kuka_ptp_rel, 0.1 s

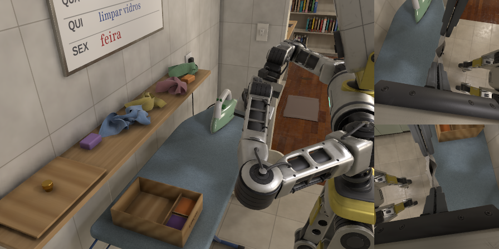R joints 95 50 -76 135 -86 73 -2, 337 -65 1132, 21 45 -87, 98 -7 20, 2. L joints 83 46 -67 131 92 -71 -9, 343 30 1136, 16 -58 -80, -98 1 -20, 2. Torso joints 482. Base. Camera 236 941 1653, 30 -81 -50, -94 -33 -2

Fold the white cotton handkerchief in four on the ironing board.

R: PTP_REL {A1 0.30, A2 -0.42, A3 -0.03, A4 -0.23, A5 0.16, A6 0.58, A7 0.05}
R: GRIP(3.5)
L: PTP_REL {A1 -0.16, A2 -0.05, A3 0.10, A4 -0.42, A5 0.58, A6 -0.01, A7 -1.25}
L: GRIP(3.4)
